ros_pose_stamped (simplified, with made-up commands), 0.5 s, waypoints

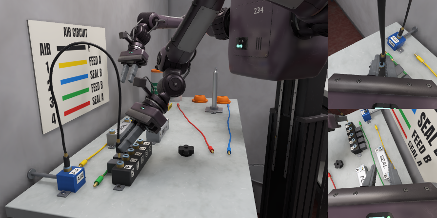R 456 -302 216, 43 45 -79, 63 -77 -10, 27. L 568 57 101, 74 19 -64, 24 -97 -1, 12. Base. Camera 700 656 356, -37 -89 -26, -92 38 -1
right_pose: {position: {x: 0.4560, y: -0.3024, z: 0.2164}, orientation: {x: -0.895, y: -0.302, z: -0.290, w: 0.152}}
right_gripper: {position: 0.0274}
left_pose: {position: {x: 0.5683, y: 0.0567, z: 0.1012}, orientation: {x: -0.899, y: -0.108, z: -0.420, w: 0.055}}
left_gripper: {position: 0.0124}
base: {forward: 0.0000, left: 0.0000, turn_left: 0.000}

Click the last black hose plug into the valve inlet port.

right_pose: {position: {x: 0.4561, y: -0.3025, z: 0.2163}, orientation: {x: -0.895, y: -0.302, z: -0.290, w: 0.152}}
left_pose: {position: {x: 0.5684, y: 0.0567, z: 0.1013}, orientation: {x: -0.899, y: -0.108, z: -0.420, w: 0.055}}
left_gripper: {position: 0.0000}
base: {forward: 0.0001, left: 0.0000, turn_left: 0.000}
